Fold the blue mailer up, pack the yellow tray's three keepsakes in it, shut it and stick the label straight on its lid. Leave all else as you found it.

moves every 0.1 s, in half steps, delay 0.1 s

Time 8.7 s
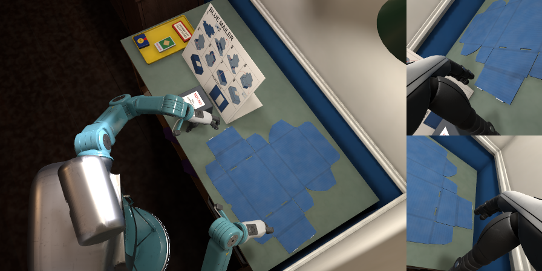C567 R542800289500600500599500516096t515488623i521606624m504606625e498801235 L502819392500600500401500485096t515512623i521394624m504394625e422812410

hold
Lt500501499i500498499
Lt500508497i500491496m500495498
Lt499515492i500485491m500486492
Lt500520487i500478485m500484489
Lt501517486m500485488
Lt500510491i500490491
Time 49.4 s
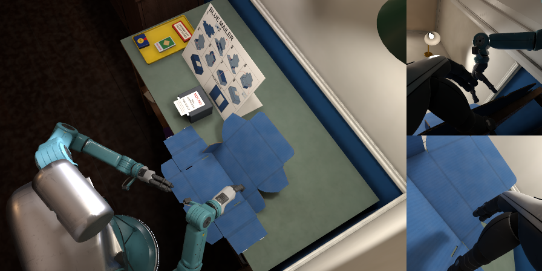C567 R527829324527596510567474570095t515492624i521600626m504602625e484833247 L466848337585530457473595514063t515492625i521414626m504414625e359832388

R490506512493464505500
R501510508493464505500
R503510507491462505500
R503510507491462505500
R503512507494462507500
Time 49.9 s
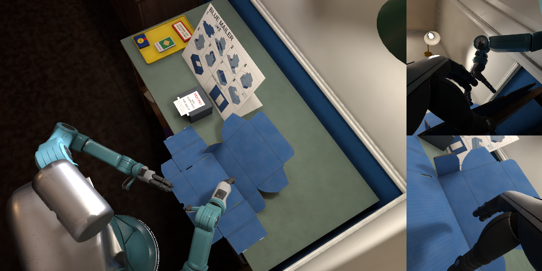C567 R523830328519598511539482590095t515492624i521600626m504602625e489830245 L466848337585531457473595514063t515492625i521414626m504414625e359832388

R503512507494464507500
R503512507493464505500
R501512508493462505500
R501512508493462505500
R501512508491462505500
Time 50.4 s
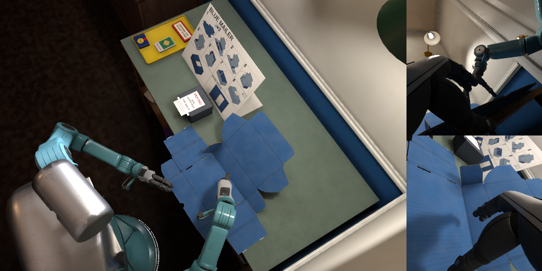C567 R523834330510599510506490599095t515492624i521600626m504602625e494824246 L466848337585531457473595514063t515492625i521414626m504414625e359832388

R504510509491464505500
R504510509493464505500
R501514508493464505500
R504530509493468505500
R506548510494476502500
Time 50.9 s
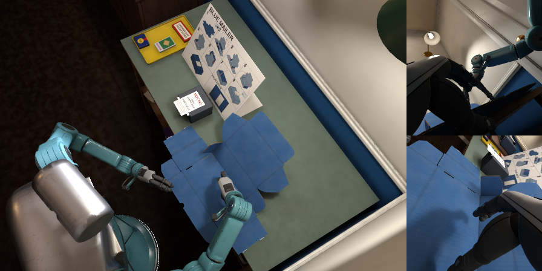C567 R524837332503600505472496596095t515492624i521600626m504602625e498817253 L466848337585531457473595514063t515492625i521414626m504414625e359832388

R505554507498486501500
R503546501
R500528500
R499524498
hold
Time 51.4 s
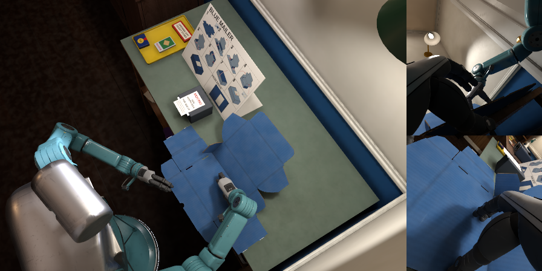C567 R524846334502600504460497592095t515490624i521600626m504602625e498817256 L466847337585531457473595514063t515492625i521414626m504414625e359832388

Ri500503499
hold
Rm500502501
Rt499503501i500503499
Ri500503499 L504502500
Ri500503499m500503501
Rt499503501i500502500 L503500501
Ri500501500
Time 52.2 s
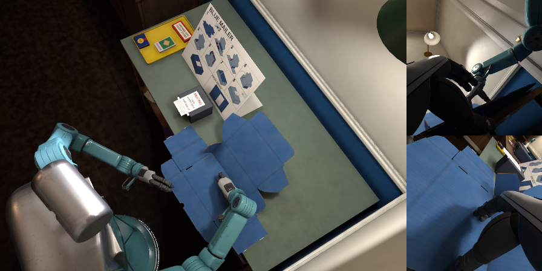C567 R524846334502600504460497592096t515490624i521602626m504601625e498817256 L466848337585531457473595514063t515492625i521414626m504414625e359833388

hold
Rt499504501m499503501 L514498514500502500500
L537492535500504500500
L540484536
Rm499503500 L518476519
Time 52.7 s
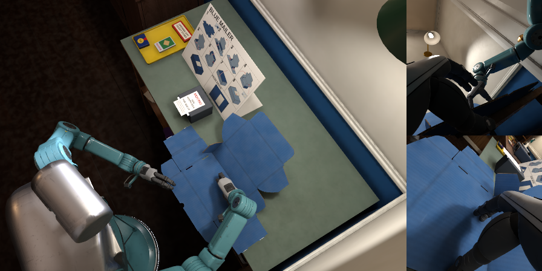C567 R524846334502600504460497592096t515491624i521603625m504602625e498817256 L470847340584531456473595514063t515492625i521414626m504414625e362832390

L505466502503502507500
Rm499504500 L509456496509504518500
L518452497514504527500
L524454501518502531500
L530456506519498533500t500497500
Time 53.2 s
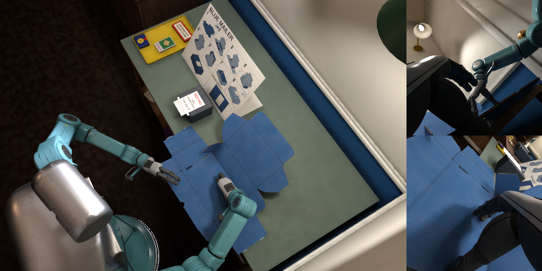C567 R524846334502600504460497592096t515491624i521603625m504602625e498817256 L473838342579543456462590521067t515495625i521414626m504414625e363826397

Rt500504501m500504501 L535462508517492534500t500496500
L538470509515488533500t499495500
L539476513515484533500t499494500
Rt499504501 L542482516515482533500t499493500
L543486518515482533500t499493500
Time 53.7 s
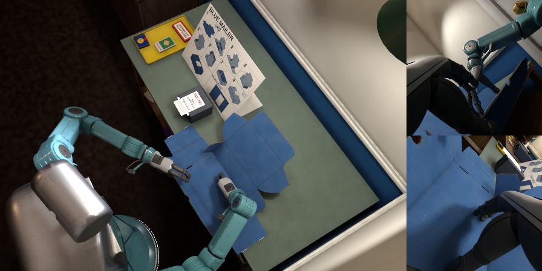C567 R525845334502600504461497592096t515492624i521603625m503603626e498817256 L481830344564571470435570529068t516496624i521414626m504414625e374823401

Rm501503500 L547490523514482531500t499492500
Rm502503500 L554496529511482528500t498491500
L557506532509484522500t497490500
Rm503501500 L554516531505486519500t497490500
L547524529504488516500t497490500
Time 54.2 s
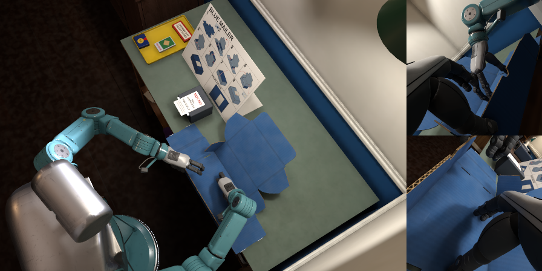C567 R525845334502600503461498592096t515492624i521603625m503605625e498817256 L493828351546588487415548523067t516495624i521414626m504414625e393822401

Rt499502500m503500500 L540528526504490509500
Rm502499501 L529526519502494506500t497491500
Rm502498501 L517518511
L503506501502502499500t496493500
Rm502497501 L486492490500504494500
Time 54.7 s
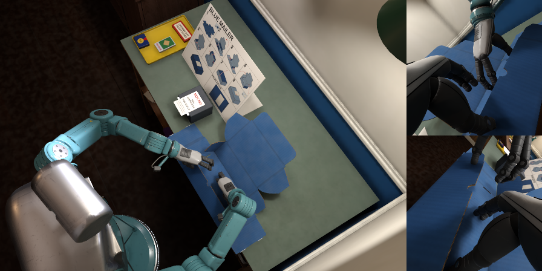C567 R524846334502600503461498592096t515491624i521603625m504605625e498817256 L500832356538592492410539517063t516491624i521414626m504414625e401821399

L469484482498508490500
Rm501496501 L458484475497512486500t498497500
L451494474495516481500t499499500
Rt500504500m501495501 L451504474492518473500t499500500
L452510475489520470500t500502500
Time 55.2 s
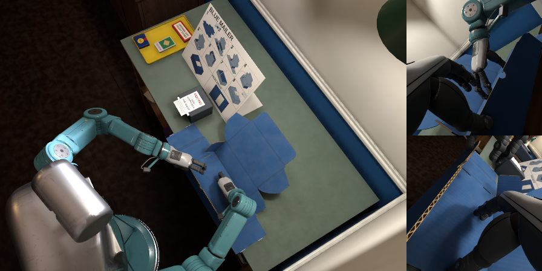C567 R524846334502600503461498592096t515491624i521603625m504605625e498817256 L492828350547587487416549524059t513487625i521414626m504414625e392822400

Rt500506500m501495501 L453512477489520470500t501503500
Rt500506501m501494501 L457520493492510479500t501504500
L466534517497492499500t502504500
Rm501492502 L477540541501480515500
L483536556502474521500
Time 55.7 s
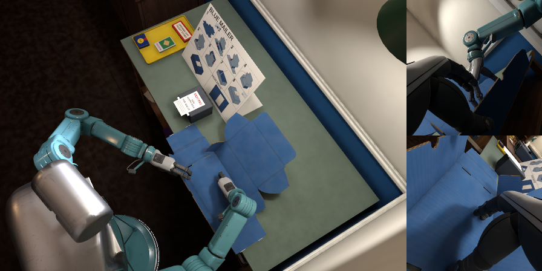C567 R525846334502600503461498592096t515491623i521603625m504605625e498817256 L480832347561575476430566527062t514491625i521414626m504414625e372824400

Rm501492502 L485532561502470523500
Rm501491501 L486530563502470523500
L497520555501476519500
Rm501491501 L518502540500488511500
L539488528495496508500
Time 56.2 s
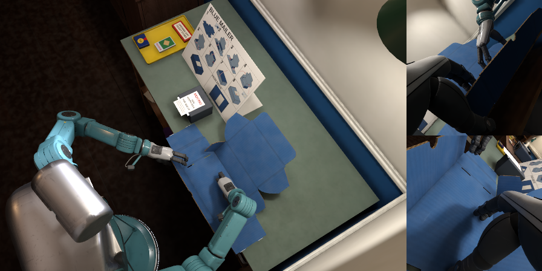C567 R524846334502600504461498592096t515490623i521603625m504604625e498817256 L476840363550586491414551508064t515492625i521414626m504414625e366825399

Rm501491502 L554484524487498511500
Rm501491502 L563484519482498513500
L567486507480496514500
Rm501490501 L567490490480498514500
L561498475480498514500
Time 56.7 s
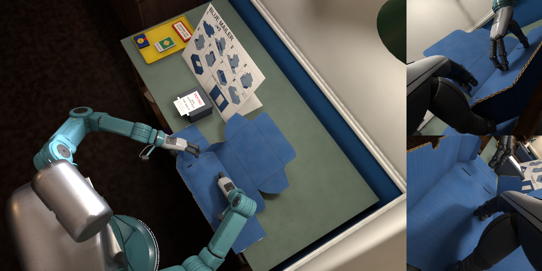C567 R524846334502600504460497592096t515490623i521603625m504603625e498817256 L489836368541589482409542499066t515494624i521414626m504414625e382823401

L550504464480500516500t501498500
L539512451480502516500
L526516450480504516500t501497500
L511520451483504517500
L501520459486504514500
